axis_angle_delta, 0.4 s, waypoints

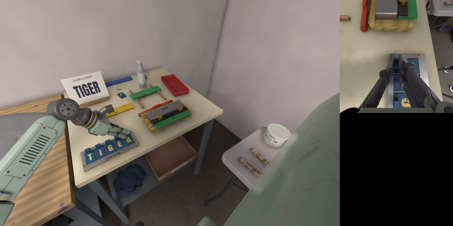R 671 -156 39, -8 -60 -80, -99 12 2, 9. Camera 221 -54 516, 58 -48 -66, -64 -77 0

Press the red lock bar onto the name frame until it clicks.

position: 0.0 -0.1 -0.1; rotation: 0.77 -0.64 0.01 2.0; gripper: 2.2
